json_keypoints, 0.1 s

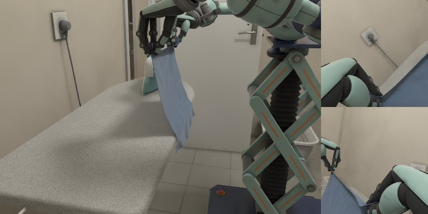R 453 375 1097, 7 65 -75, 71 50 50, 0, tips 15 40 125, 22 50 126, 5 48 126, -12 47 122. L 451 644 1113, 24 -9 -97, -91 32 -25, 0, tips 16 -40 125, 22 -51 126, 3 -46 125, -12 -47 122. Camera 265 1332 1214, 22 -91 -34, -97 -24 0
{"right": {"points": [444.2, 296.4, 1187.4, 445.9, 370.0, 1092.1, 460.0, 380.0, 1102.2], "thumb": [14.8, 39.7, 125.2], "index": [21.9, 50.0, 125.6], "middle": [4.5, 48.0, 126.1], "ring": [-12.3, 46.6, 121.9]}, "left": {"points": [422.1, 655.0, 1229.2, 441.4, 647.4, 1110.6, 459.6, 641.0, 1115.7], "thumb": [15.6, -40.0, 125.1], "index": [22.4, -51.4, 126.0], "middle": [3.4, -46.4, 125.1], "ring": [-12.2, -47.0, 121.9]}}

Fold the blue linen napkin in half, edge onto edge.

{"right": {"points": [471.0, 295.6, 1164.7, 472.9, 369.2, 1069.3, 487.5, 379.4, 1079.7], "thumb": [16.2, 54.8, 119.8], "index": [20.3, 41.5, 121.7], "middle": [4.8, 43.4, 123.6]}, "left": {"points": [447.3, 655.1, 1205.1, 466.8, 647.9, 1086.4, 485.5, 641.3, 1091.7], "thumb": [16.5, -54.1, 119.5], "index": [20.5, -41.2, 122.2], "middle": [4.1, -42.7, 123.1]}}
